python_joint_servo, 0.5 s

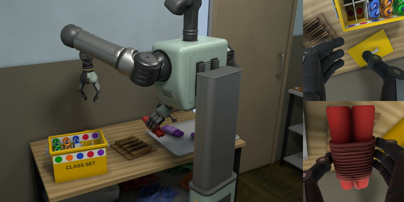R joints 38 60 -77 123 -30 -35 15, 432 -130 169, 39 40 -83, -29 91 31, 68, tips 0 -44 145, 23 43 147, 0 42 147, -23 41 147. L joints 113 28 -119 87 -72 21 19, 593 186 380, 0 -1 -100, 63 78 -1, 32, tips 0 25 144, 23 -25 147, 0 -25 146, -23 -25 146. Torso joints 929. Base. Camera -861 1020 963, 71 -62 -35, -66 -75 -1
right.servo_j([0.663, 1.047, -1.348, 2.150, -0.524, -0.618, 0.260])
right.gripper.move(0.068)
right.move_thumb(0.000, -0.044, 0.145)
right.move_index(0.023, 0.043, 0.147)
right.move_middle(0.000, 0.042, 0.147)
right.move_ring(-0.023, 0.041, 0.147)
left.servo_j([1.966, 0.480, -2.072, 1.527, -1.261, 0.362, 0.340])
left.gripper.move(0.032)
left.move_thumb(0.000, 0.025, 0.144)
left.move_index(0.023, -0.025, 0.147)
left.move_middle(0.000, -0.025, 0.146)
left.move_ring(-0.023, -0.025, 0.146)
torso.move(0.929)
base.move(0.000, 0.000, 0.000)

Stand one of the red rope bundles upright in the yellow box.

right.servo_j([0.588, 0.959, -1.361, 2.109, -0.070, -0.539, -0.228])
right.gripper.move(0.054)
right.move_thumb(0.000, -0.014, 0.139)
right.move_index(0.023, 0.025, 0.145)
right.move_middle(0.000, 0.023, 0.144)
right.move_ring(-0.023, 0.020, 0.144)
left.servo_j([2.022, 0.282, -2.055, 1.438, -1.272, 0.475, 0.305])
left.gripper.move(0.033)
left.move_thumb(0.000, 0.026, 0.145)
left.move_middle(0.000, -0.024, 0.146)
left.move_ring(-0.023, -0.024, 0.147)
